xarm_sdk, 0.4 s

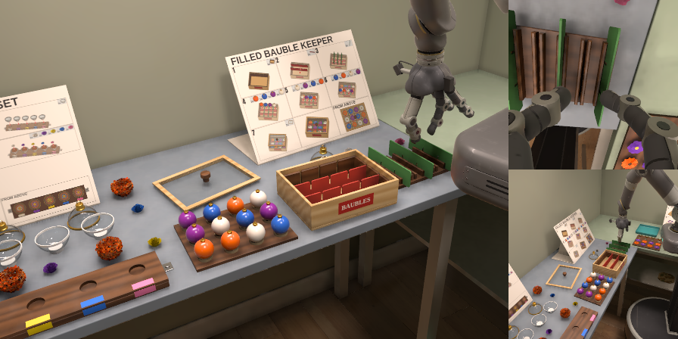R 434 -197 903, -1 -8 -100, -10 -99 8, 33, tips 0 -38 176, 30 121 161, 0 18 178, -30 121 160. Base. Camera -213 811 1455, 70 -51 -49, -62 -78 -7
arm.set_servo_cartesian([433.7, -197.2, 903.2, 175.4, 0.1, -6.1])
arm.set_gripper_position(182)
arm.move_thumb(0.0, -37.8, 176.4)
arm.move_index(30.3, 120.7, 160.5)
arm.move_middle(0.0, 18.1, 178.3)
arm.move_ring(-30.3, 121.0, 160.3)
base.move(0.0, 0.0, 0.0)

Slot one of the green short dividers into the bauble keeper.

arm.set_servo_cartesian([428.6, -217.4, 888.9, 174.9, 0.1, -11.4])
arm.set_gripper_position(65)
arm.move_thumb(0.0, -21.1, 176.4)
arm.move_index(30.3, 124.7, 156.7)
arm.move_middle(0.0, 12.9, 177.3)
arm.move_ring(-30.3, 124.5, 157.3)
base.move(-0.1, 0.0, 0.0)
